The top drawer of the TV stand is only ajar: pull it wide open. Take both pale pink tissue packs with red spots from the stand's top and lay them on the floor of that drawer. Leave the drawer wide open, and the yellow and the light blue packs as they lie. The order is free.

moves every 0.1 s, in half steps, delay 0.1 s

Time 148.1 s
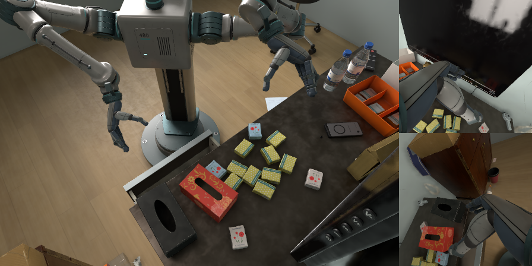C556 R442689370578548461439549438093t515490622i521603619m504605623r487605619l472601598e355615444 L555622358486561422401497516093t515510622i521397619m504395623r487394619l472398598e580645454

hold
Lm500501500
Li498500500m500515501r500508502l500502501
Li496500500m500539494r500536501l501519507
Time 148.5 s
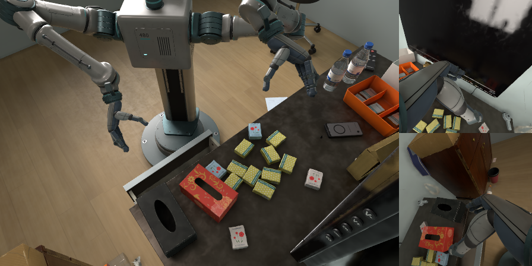C556 R442689370578548461439549438093t515490622i521603619m504605623r487605619l472601598e355615444 L555622358486561422401497516093t515510622i521397619m504398623r487396620l472399599e580645454

Li495500499m501558477r501558485l504543503
Lm502552466r503562465l509561482
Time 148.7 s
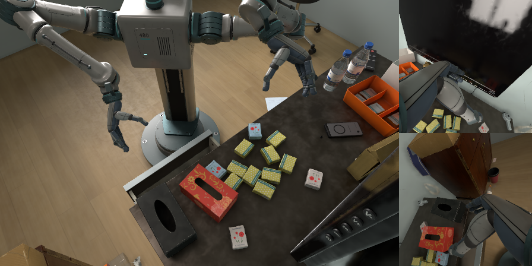C556 R442689370578548461439549438093t515490622i521603619m504605623r487605619l472601598e355615444 L555622358486561422401497516081t515510622i518397619m504432618r487428621l473417605e580645454

Lm502531470r504540461l509550468
Lr503518471l507528470
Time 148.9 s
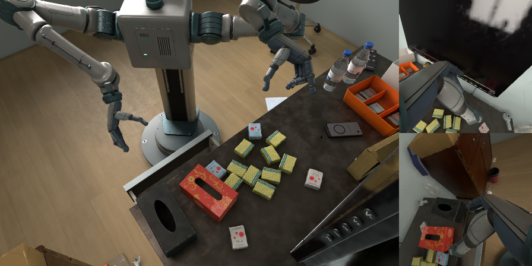C556 R442689370578548461439549438093t515490622i521603619m504605623r487605619l472601598e356615444 L555622358486561422401497516067t515510622i516397619m506460594r490464593l479459589e580645454

Lm501504493r501503489l503508483
Lr500501495l502501495
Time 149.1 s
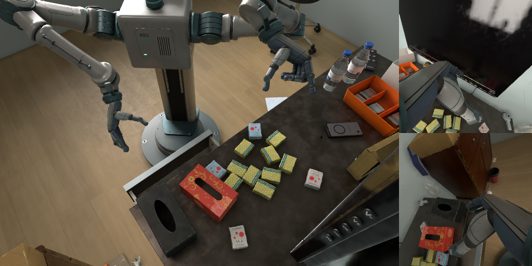C556 R442689370578548461439549438093t515490622i521603619m504605623r487605619l472601598e356615444 L555622358486561422401497516065t515510622i516397619m506463588r491468581l481467574e580645454

Rt507504501i500503499m500501500 Lr500501497l501500497
Rt534523501i501509496m500510498r500504498
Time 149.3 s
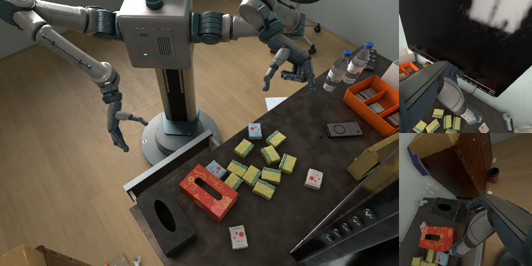C556 R442689370578548461439549438093t516491622i521604619m504605623r487605619l472601598e356615444 L555622358486561422401497516065t515510622i516397619m506464587r491468580l482467572e580645454

Rt556553489i503523487m500522492r498514493l497504497
Rt553579469i505530479m500532485r497523486l494509493
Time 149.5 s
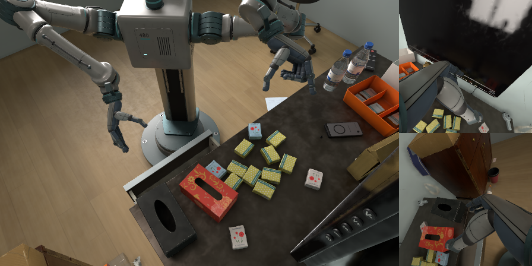C556 R442689370578548461439549438090t547509623i522613615m504615621r487610617l471602598e356615444 L555622358486561422401497516065t515510622i516397619m506464587r491469579l482467571e580645454

Rt518588454i504527478m501530481r496529478l491515487 Lr500500499
Rt487569459i503515485m501520485r497521483l491515485
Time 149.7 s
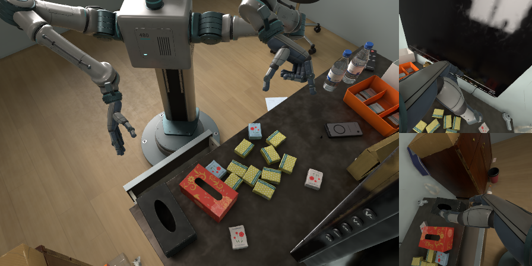C556 R442689370578548461439549438055t580565597i526633600m504636610r485628606l466610592e356615444 L555622358486561422401497516065t515510622i516397619m506464587r491469579l482467571e580645454

Rt479538477i501504496m500513488l495506493
Ri500497503r499505494l498503496
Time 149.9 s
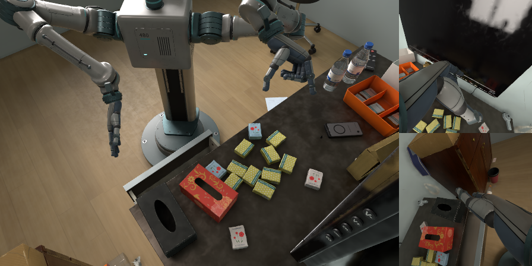C556 R442689370578548461439549438028t564599575i527639594m505645602r483638597l461618584e356615444 L555622358486561422401497516065t515510622i516397619m506464587r491468579l482467571e580645454

Rt495502500i499484512m500495504r500499500l500499500
Rt501497503i498467516m500473516r501484511l501493506
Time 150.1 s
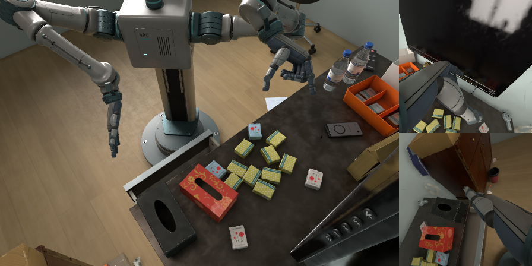C556 R442689370578548461439549438023t559602575i526634599m504647600r483640595l461618584e356615444 L555622358486561422401497516065t515510622i516397619m506464587r491468579l482467571e580645454

Rt504495504i497458511m500456518r502463517l503478513
Rt505494504i498468505m500458511r503459513l504472512
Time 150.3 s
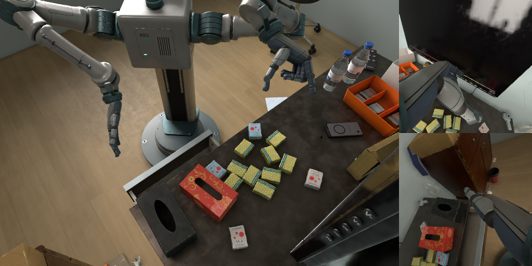C556 R442689370578548461439549438002t560600577i524608611m504624614r484624606l462610590e355615444 L555622358486561422401497516065t515510622i516397619m506464587r491468579l482467571e580645454

Rt504496503m500472503r502464505l505468506
Ri500492499l503478501
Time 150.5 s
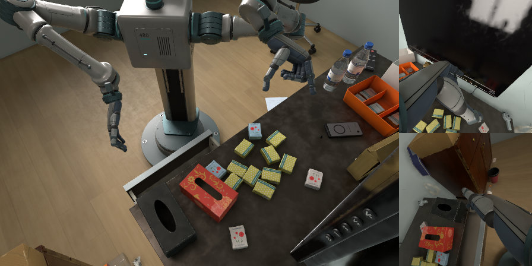C556 R442689370578548461439549438000t563597579i523593611m504601617r486597612l465590597e355615444 L555622358486561422401497516065t515510622i516397619m506464587r491468579l482467571e580645454

Rm500492499r501490499
Ri500494499m500491498r501492499l501492499 Lt500499500i500501500
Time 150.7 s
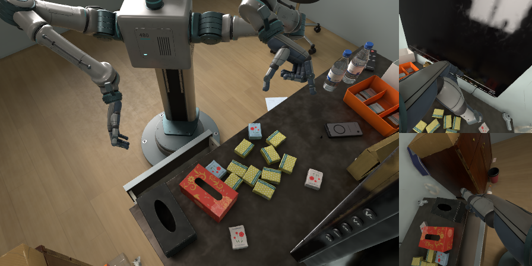C556 R442689370578548461439549438000t564596580i524590610m504596617r486589611l467579597e355615444 L555622358486561422401497516065t515510622i516397619m506464587r491468579l482467571e580645454

R504502499498498500500i499484497m500480496r501482496l502485497 L504508497500498500500t500494501i500505501m500500499r500500499
R507506497494496503500i499485497 L509518496502494500500t501478502i500519504m500501497r500501496l501501498
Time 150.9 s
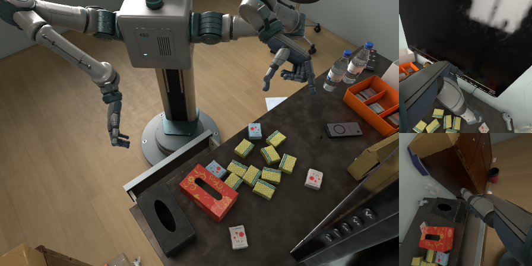C556 R442689370578548461439549438000t564596580i523584610m504588615r487582610l468573596e356615444 L555623358486561422401497515063t515509622i516398619m506464587r491468579l482467571e580646454

R517512493489494508500i499491498m500489498r500490498l501492498 L522538490504486501500t500493501i500505501m500500499r500500499l501500500
R526520489484490513500i500496499m500496499r500496499l501497499 L535562483507478503500t500478501i500519503m500501497r500501496l501501498
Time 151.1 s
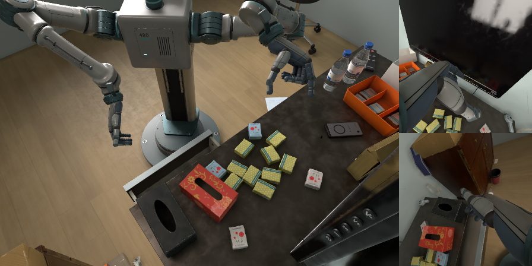C556 R443690369578548461439546436000t564596580i523575608m504578613r487573608l469565594e356615443 L557625358488562422401497512048t515498624i516407621m506464586r491469577l482468569e580646454

R532526488481484516500t498501499i500495498m500495498r501495498l501497499 L544578477507474503500t499506498i499495499m500499502r500500501l500500502
R536530487477482517500i500494498m500494498r501495498 L548588474509470502500t500509498i500492498
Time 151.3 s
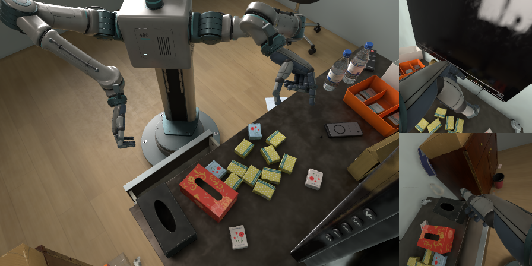C556 R447694368577551462441536428000t564596580i523573607m504576613r487570607l469564594e361616436 L563635355497564423400495500036t515491624i516414622m506465585r491469577l482468569e580648454

R536530487475482517500t497501499i500494497m500493497r501494497l500496498 L548590476509468502500m500499502l500499502
R537534489473482517500t502499500i499500500m501500500r499500500l500499500 L550594476509468502500
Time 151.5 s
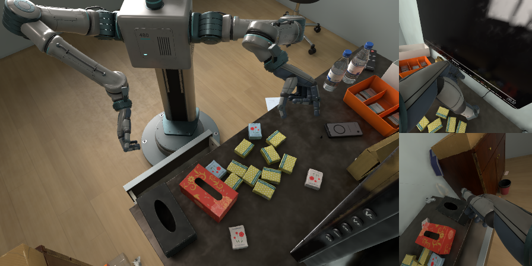C556 R451697366577552463444525421000t562597579i523569605m504571611r488567606l470562593e365617431 L568645352505567425401494488054t515502622i516403620m506464587r491469578l481468571e580648453

R535534491475482517500i500502500r500501501 L549594478509468502500i500498500
R533534494475482517500i500502501m500503501 L546594483509468502500
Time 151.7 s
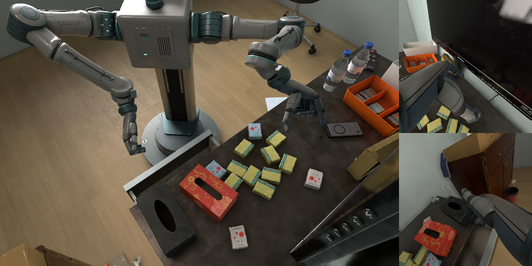C556 R455701365576554463449513415000t564596579i522570606m505572611r487567606l470561593e369620426 L574656350513569429403494476057t515504622i516401620m506464587r491469578l481468570e580648451

R532536496475482517500 L541596490509468502500
R530538498473482519500 L540602494509466502500
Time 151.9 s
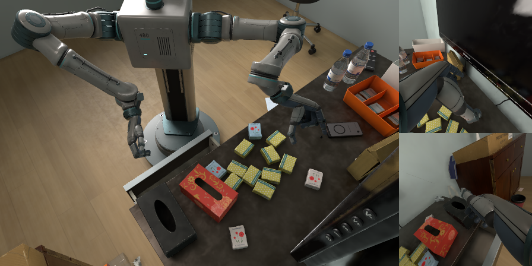C556 R459705365575555463455502411000t565596579i522571606m505573612r488568607l470561593e374622421 L579667349521571433407494464057t515504622i516401620m506464587r491469578l481468570e579648449

R526538499473482519500 L536602499509466502500
R527540501475482519500 L531604504511466502500
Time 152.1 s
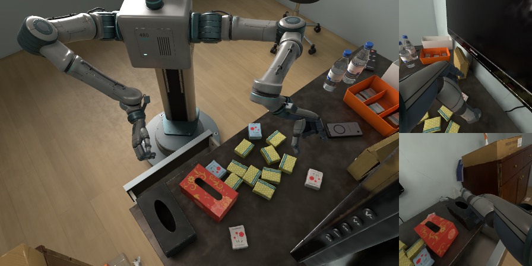C556 R461708365573557462460492409000t565596579i522570606m505573612r488568607l470561593e376623419 L583675348527573437411494455057t515504622i516401620m506464587r491469578l481468570e579647448

R525540501475482517500 L526602509511468504500
R523540504475482517500e537534472 L523602514509468504500
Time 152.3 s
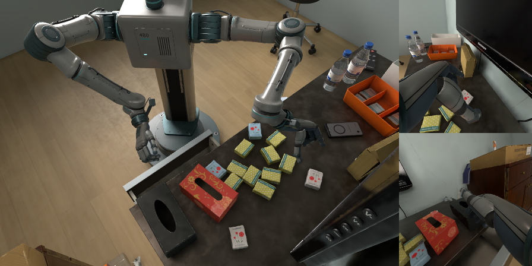C556 R465714365572558462469478408000t565596579i522570606m505573612r488568607l470561593e384628414 L587690350535576446419495441057t515504622i516401620m506464587r491469578l481468570e576646441

R522542506475482519500e536536475 L522604518509468502500
R522544506475482519500 L520602521509470502500e485522462
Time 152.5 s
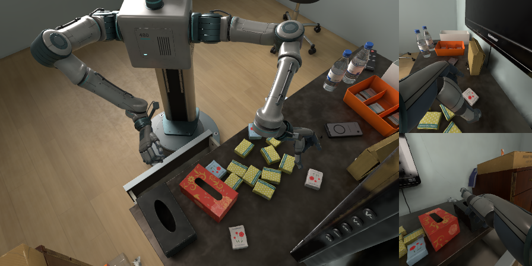C556 R467717365571559462476470408000t565596579i522570606m505573612r488568607l470561593e386630412 L589698351539578451425496434057t515504622i516401620m506464587r491469578l481468570e576646439

R518546509475482519500 L518598521509470502500e483524463
R516546511475480519500 L516592521509472502500
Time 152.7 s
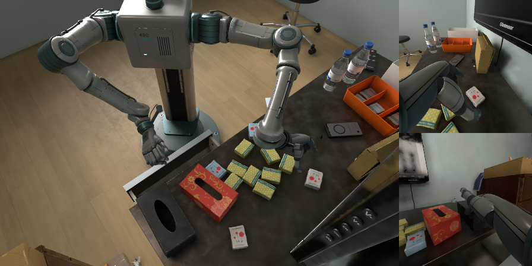C556 R469722366569561461485459410000t565596579i522570606m505573612r488568607l470561593e390634410 L591710354544580459434498425057t515504622i516401620m506464587r491469578l481468570e574648435

R515544513475482517500 L511570516507480503500
R513548516473482517500 L508548511505486503500
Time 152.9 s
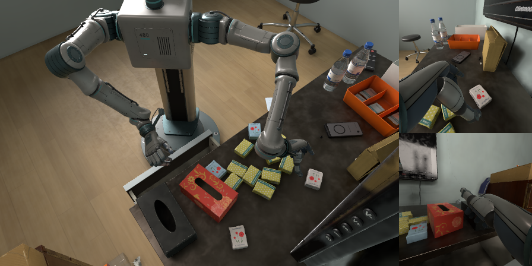C556 R471729368568562460497448415000t565596579i522570606m505573612r488568607l470561593e397640407 L593721356548581467443500418057t515504622i516401620m506464587r491469578l481468571e571652429

R514550518473482519500 L505524505502492502500
R512550518475482519500
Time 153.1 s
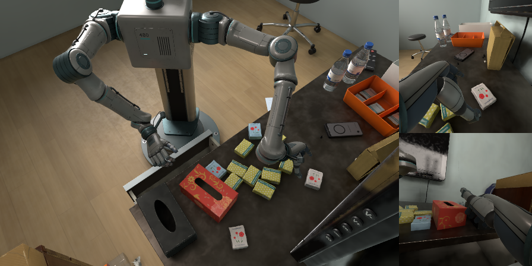C556 R472734370566562458507439421000t565596579i522570606m505573612r488568607l470561593e401645406 L594724357548582469446500416057t515504622i516401620m506464587r491469578l481468571e570653428

R510548519475482519500
R510550519475482519500
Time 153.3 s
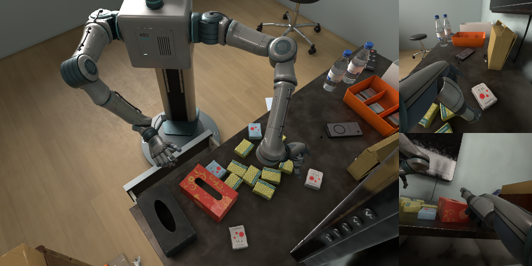C556 R473738371565563457515434426000t565596579i522570606m505573612r488568607l470561593e403647405 L594724357548582469446500416057t515504622i516401620m506464587r491469578l481468571e570653427

R510548519477482517500 L500500500
R507544517479484516500
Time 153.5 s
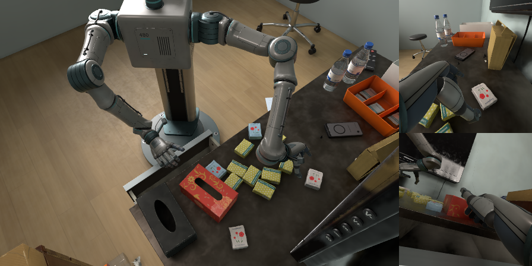C556 R475745374564563455526428436000t565596579i522570606m505573612r488568607l470561593e407654405 L594724357548582469446500416057t515504622i516401620m506464587r491469578l481468571e570653428

R507534513482488514500
R506522509489492508500
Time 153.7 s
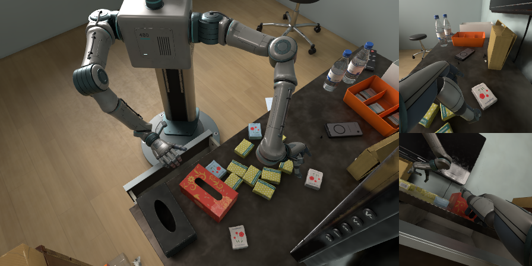C556 R475749375562563454533425443000t565596579i522570606m505573612r488568607l470561593e409658405 L594724357548582469445500416057t515504622i516401620m506464587r491469578l481468571e570653428

R503512506495496505500
hold
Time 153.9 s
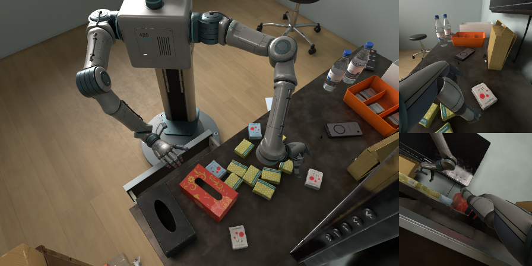C556 R476750376562563454536424445000t565596579i522570606m505573612r488568607l470561593e410659405 L594724357548582469445500416057t515504622i516401620m506464587r491469578l481468571e570653428

hold
R500502500
R500512500 L506506497
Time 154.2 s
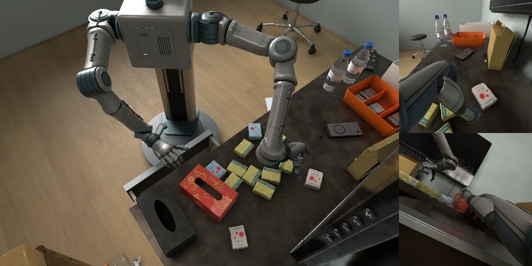C556 R476750376562563454536424445000t565596579i522570606m505573612r488568607l470561593e410659405 L594724357548582469445500416057t515504622i516401620m506464587r491469578l481468571e570653428

R498524500 L515514493498502500500
R498542500 L526526487498504500500
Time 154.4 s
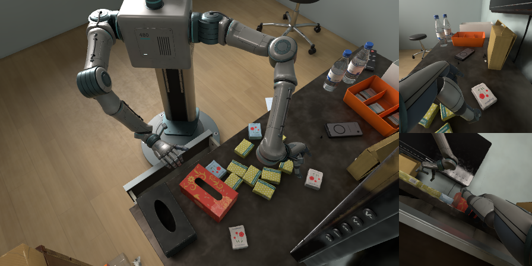C556 R476752376562563454536425445000t565596579i522570606m505573612r488568607l470561593e410662405 L595725357548582469445500416057t515504622i516401620m506464587r491469578l481468570e569654427

R496552503500498500500 L537536483500506500500
R492540510 L537544483500506500500
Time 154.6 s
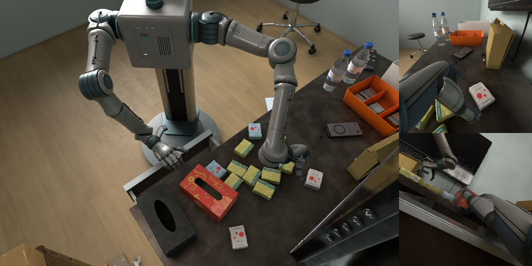C556 R476756376562563454536424445000t565596579i522570606m505573612r488568607l470561593e410664406 L597727356547582468444500417057t515504622i516401620m506464587r491469578l481468571e569654427

R490522512502500500500 L532546484498506500500
R494510509 L522542488
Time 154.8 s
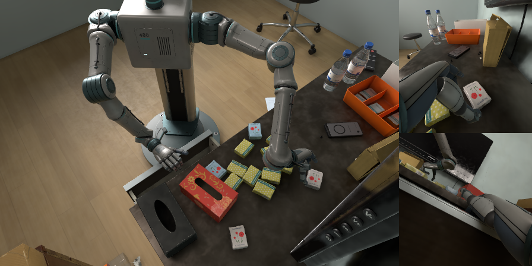C556 R474761377563563454536425445000t565596579i522570606m505573612r488568607l470561593e410669406 L602733353547582467442500418057t515504622i516401620m506464587r491469578l481468570e567658424

L515536491
L509528494
